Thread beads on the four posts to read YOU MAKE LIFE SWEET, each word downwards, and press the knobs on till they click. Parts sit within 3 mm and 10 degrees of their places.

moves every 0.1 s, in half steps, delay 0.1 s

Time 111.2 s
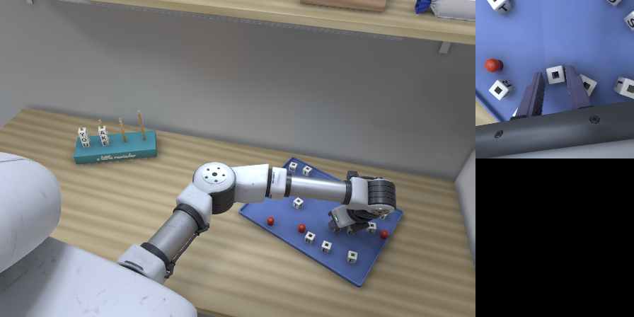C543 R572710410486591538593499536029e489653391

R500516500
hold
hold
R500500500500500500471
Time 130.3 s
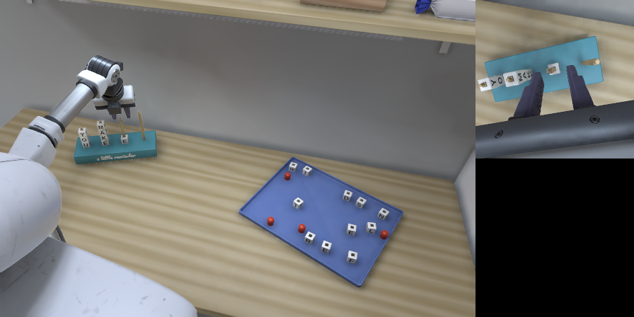C543 R416677491495591542599499515032e390640382

R590502444500506500500e484506489
R595514439500508500500e486506490
R599518438498508500500e493502493
R599520438498508500500e500504500
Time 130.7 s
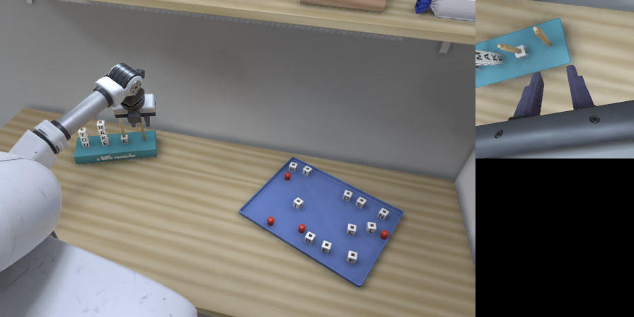C543 R438679477497591542600500509032e387641380

R599520438498510500500
R597520439498510498500
R597518437500508498500
R599518436500508500500
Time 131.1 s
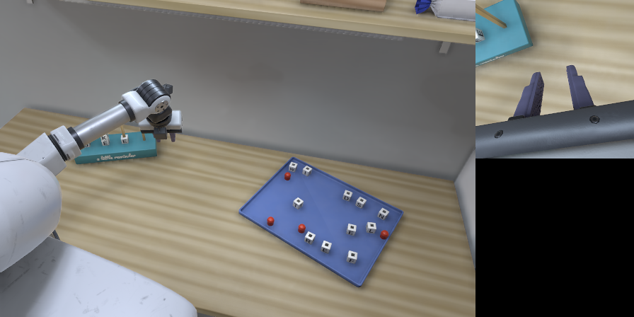C543 R456683465499591542600499503032e389641382

R599518438500510500500
R597518441498510500500
R597518439498508498500
R597518439500508500500
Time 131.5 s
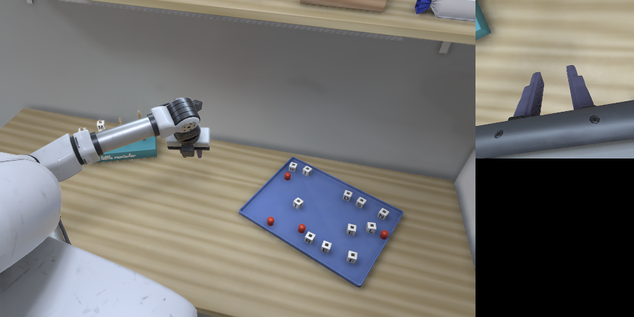C543 R476686452502591541600499497032e395641386

R597520439500508500500
R597518439500510500500
R599518438500510498500
R599518438500508500500
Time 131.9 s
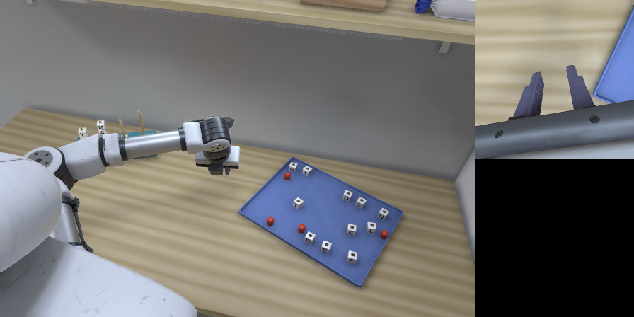C543 R496690439505591541600499490032e406641393

R597518437498508500500
R597518437498510500500
R597518439500510498500
R599518438500508500500
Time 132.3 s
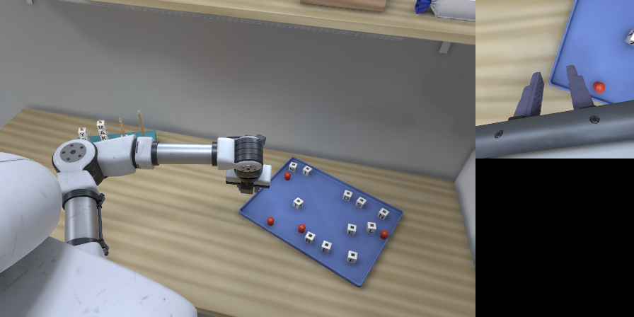C543 R517694426507591540599499484032e422641399

R597518439500508500500
R597518439500508500500
R597518439500508498500
R599518436500510498500
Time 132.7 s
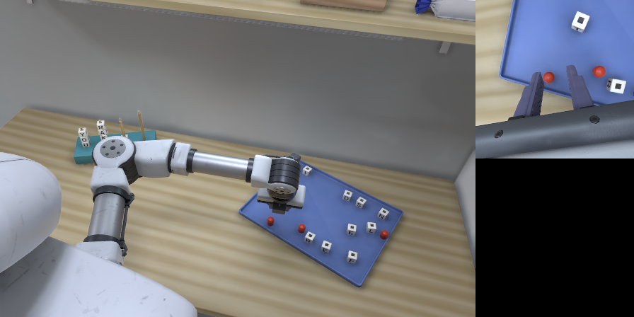C543 R537698413509591540598499479032e442642402

R599518436500510500500
R597518439500510500500e602516492
R597518439500508500500e601516487
R593518439500508500500e598516481
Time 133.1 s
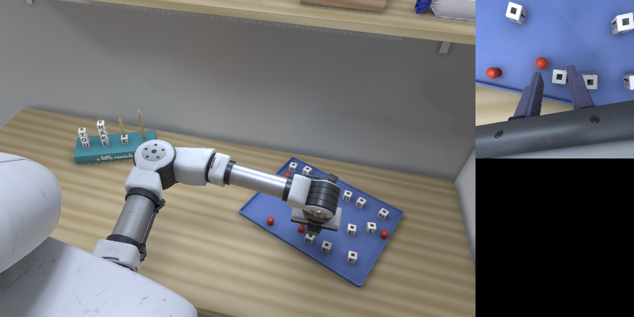C543 R557702400512591539596500472032e463645400

R589516442500508498500
R579514450500508498500
R564510460
R546508472500504500500
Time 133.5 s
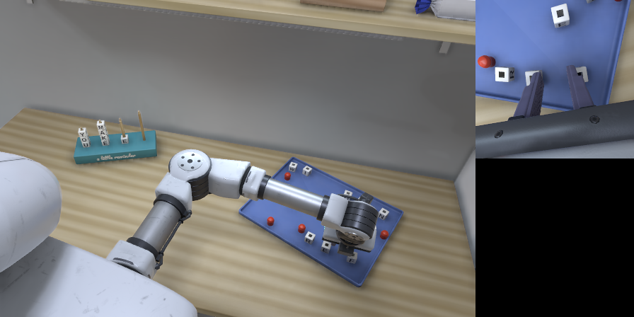C543 R574705389514591538595499468032e480647395

R531506480
R516504489
hold
hold
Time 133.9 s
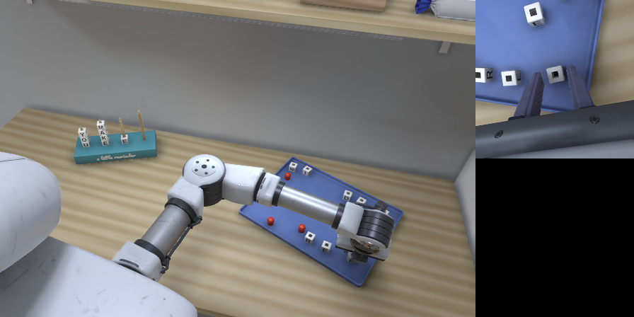C543 R578706386514591538594499467032e484648394

hold
R498508502
R498518502
R498526500
R500528500
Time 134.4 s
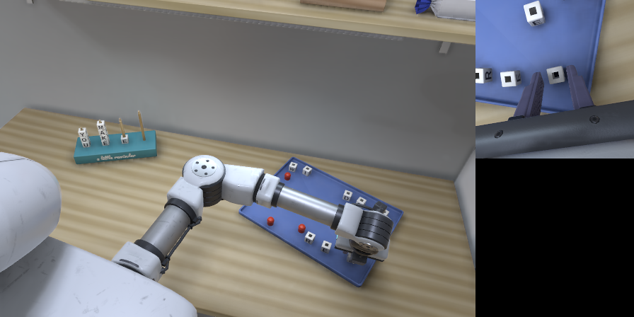C543 R577708387514591538594499467032e484650394

R500524500
R500516500
hold
hold
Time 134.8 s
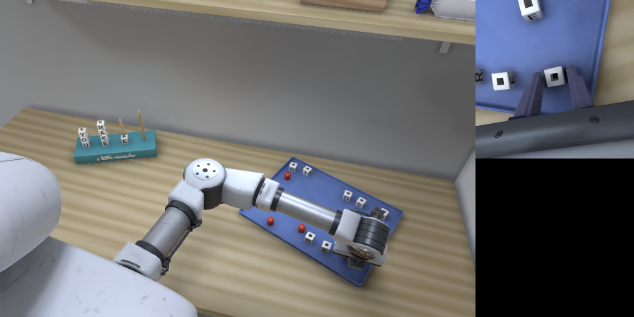C543 R577712386514591538594499467032e484651394

R500500500500500500468
hold
hold
hold
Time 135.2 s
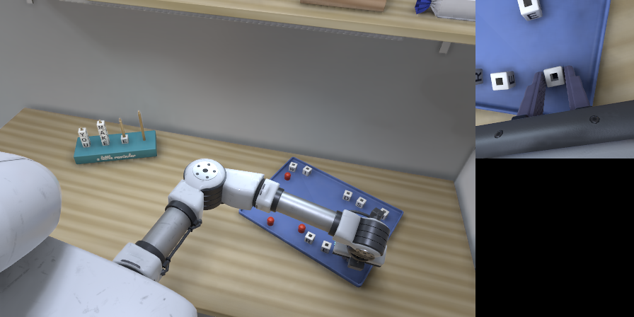C543 R577712386514591538594499467021e484651394

hold
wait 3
R500478500
R500454500
R494438503
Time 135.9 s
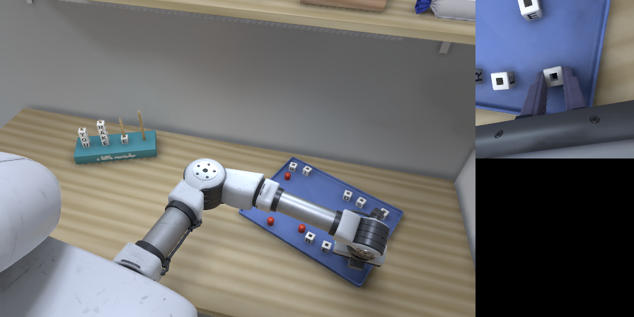C543 R578710386514591538594499467021e484649394

R484440511
R456448528500498500500
R431458544500494500500
R414472555500492500500
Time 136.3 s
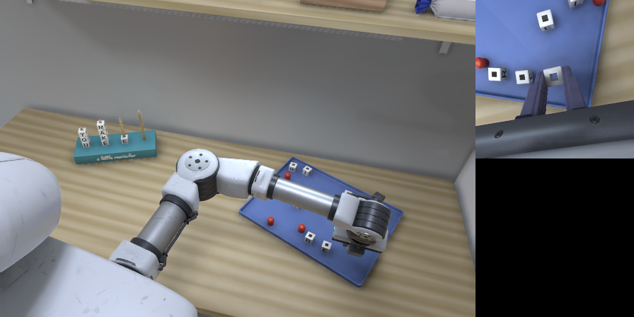C543 R571698390514591538595499467021e475643397

R407482561500492500500
R405488561500492500500
R405488561500492502500
R405488561500490502500
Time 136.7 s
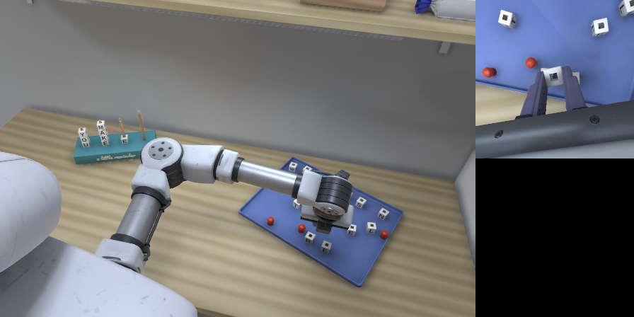C543 R550694404512591539596499474021e455641401

R405488561500490500500
R405488561500492500500
R405488561500492500500
R405488561500492502500e411504489
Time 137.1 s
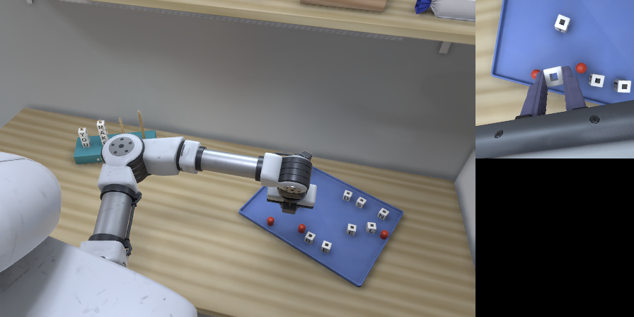C543 R533691416510591540598499479021e434640401

R403488561500492502500
R403490561498490500500
R405488561498490500500
R405488561500492500500
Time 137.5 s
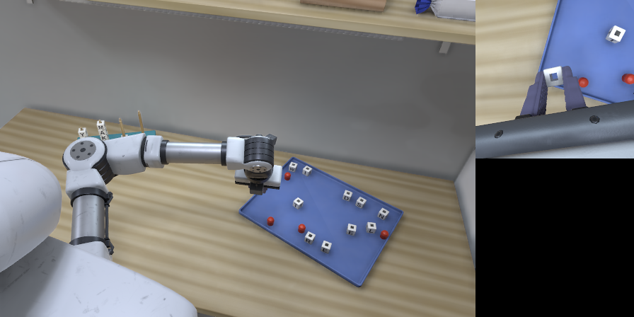C543 R513689428507591540599499485021e416641397

R405488561502492500500
R405488561500492500500
R405488561500490502500
R405488561500490500500
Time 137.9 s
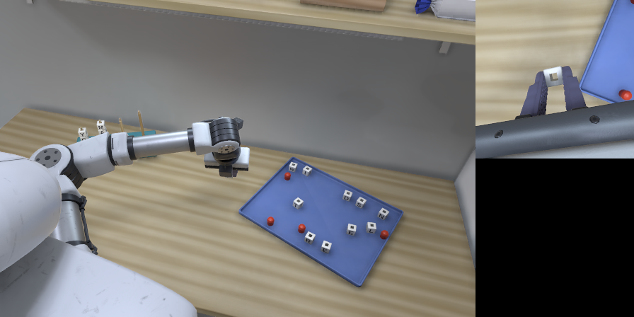C543 R493686441505591540600499491021e402641391

R405488561500492500500
R405488561500492500500
R405488559500492502500
R405488559502492500500
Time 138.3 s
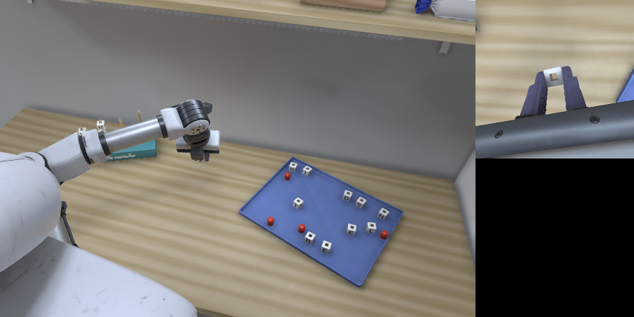C543 R473684454502591541600499497021e393641385

R405488561502492500500
R403490561500490500500
R405488561500490502500
R405488561500492500500
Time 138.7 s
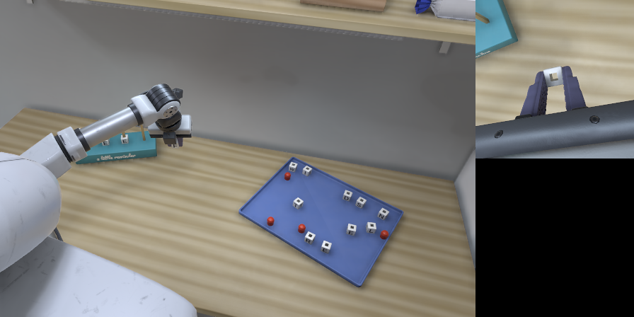C543 R453682467499591541600499504021e388641381

R405488561500492500500
R405488561500492500500
R405488559502492502500
R409488558502492502500
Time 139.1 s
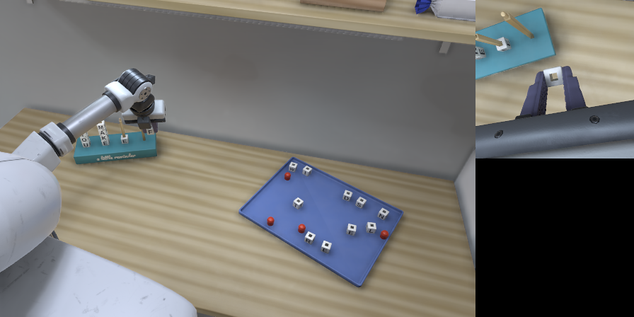C543 R433679480497591540600499509021e388641381

R412490556500492502500
R425490547500492500500
R440492539
R458494528
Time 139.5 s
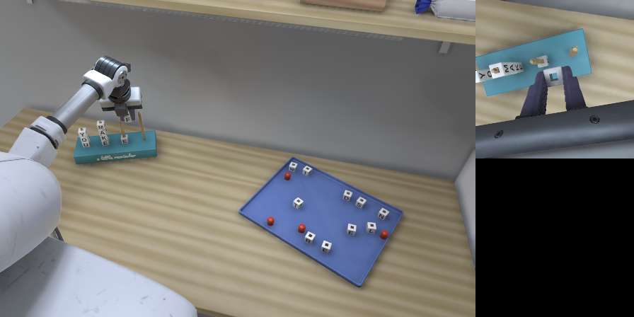C543 R416677491495591540599499515021e391641383

R471496519502498502500
R486498511
hold
R500500500
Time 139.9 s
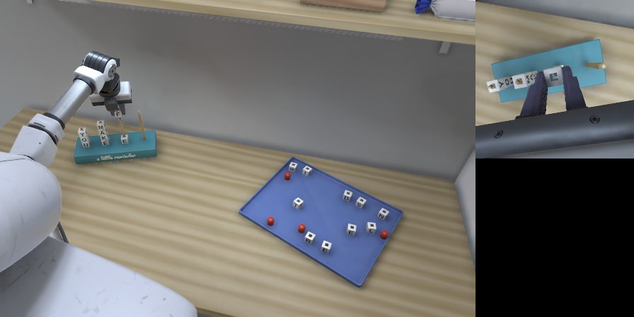C543 R411676494494591541599500516021e392640384

hold
R500502500
R502516500
R502532500
R500534498
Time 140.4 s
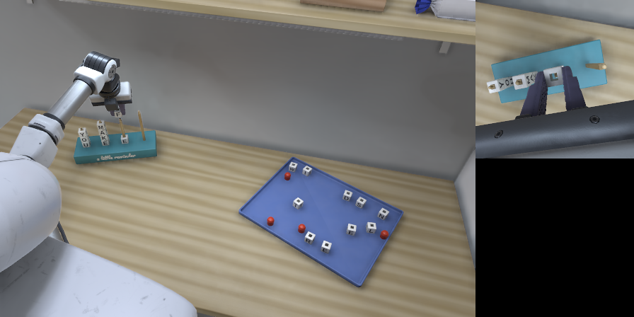C543 R411679494494591541599500516021e391642384

R500524498
hold
hold
hold
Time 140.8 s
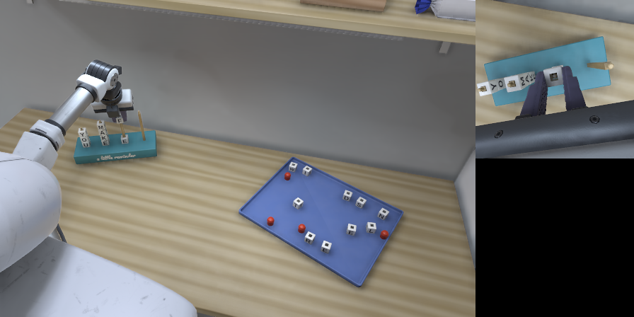C543 R411682494494591541599500516021e391644384

R500518500
R500538500
R500560500e494536499
R500564500e496540503
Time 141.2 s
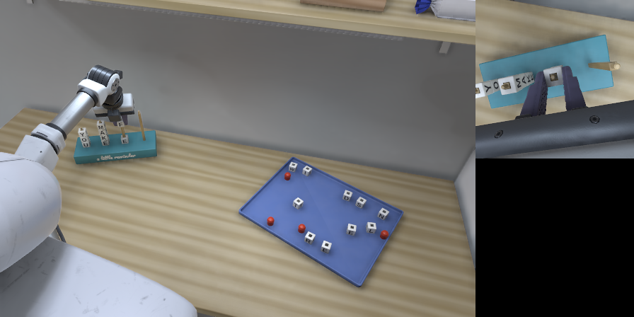C543 R411689494494591541599500516021e390647383

R500556500
R500538500500500500511
R500520500
hold
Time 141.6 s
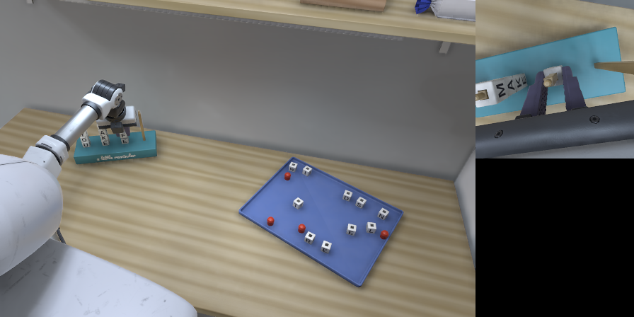C543 R411698494494591541599500516021e389652383

hold
hold
hold
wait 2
R500476500
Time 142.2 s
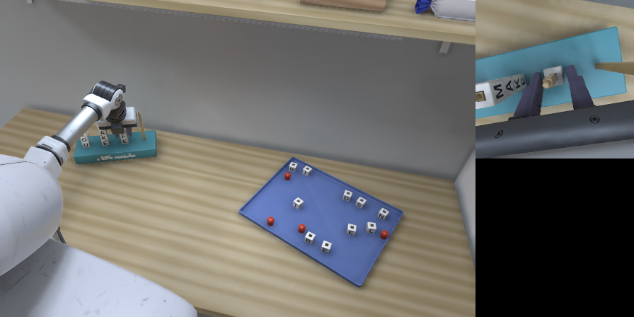C543 R411698494494591541599500516032e389652383

R500450500
R500420500
R502406500
R508408499
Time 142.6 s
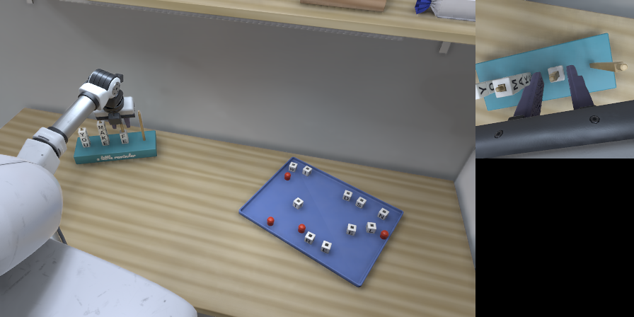C543 R411684494494591541599500516032e391645384

R522424496
R547452492500506500500
R575474487500510500500
R597492483500514500500
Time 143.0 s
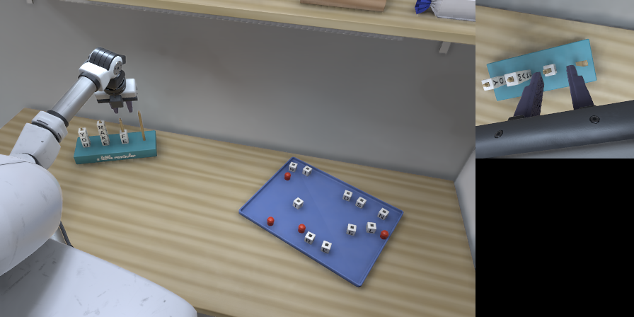C543 R420672492495591541599500512032e394639385

R608504479500518500500
R614516478498520500500
R614522478498520500500
R614526480500520498500
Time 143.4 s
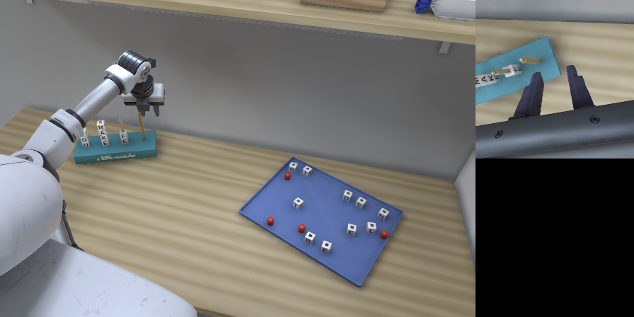C543 R443674488500591541600500499032e398639388

R612528481500522498500
R610530479500522500500
R612530479500520500500
R612530479500520500500
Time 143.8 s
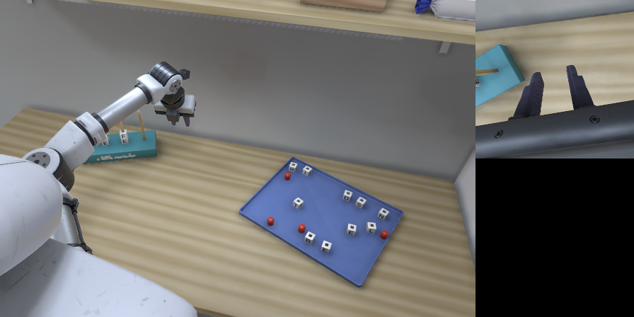C543 R466681483507591541599500484032e404642392

R612530481500520500500
R612530481500520500500
R612530479500520498500e555520525
R612528479500520498500e557524523
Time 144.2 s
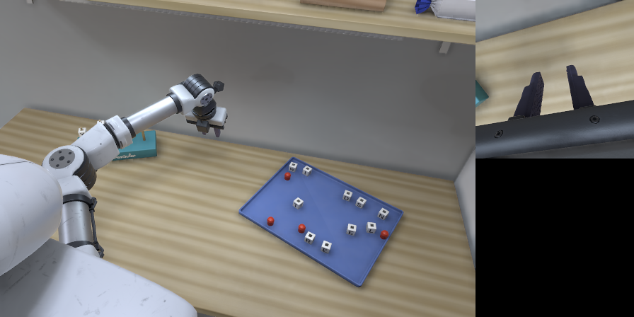C543 R490687479513591539595500470032e415645397

R612528479500520500500
R612530479500520500500
R610532479500520500500
R610528481500520500500
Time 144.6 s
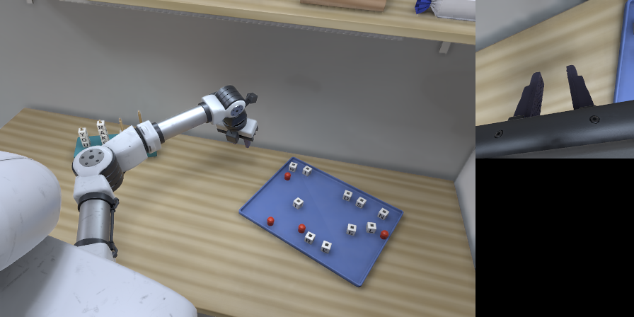C543 R513693475518591537590499457032e429649401

R612528481502520500500
R612530479502520500500
R610530479500520500500
R608526479500520498500
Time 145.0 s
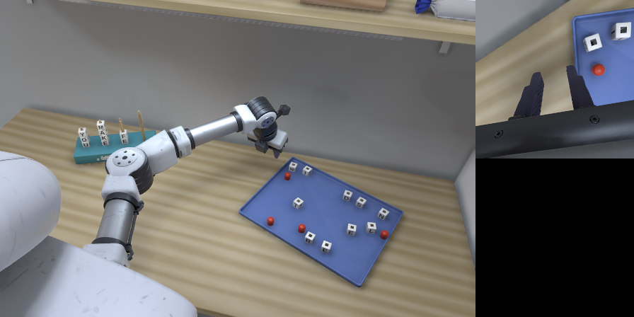C543 R536699470523591534583500444032e446652403

R604526480500520498500
R590524482500516500500
R573520487500512500500
R551512491502508500500
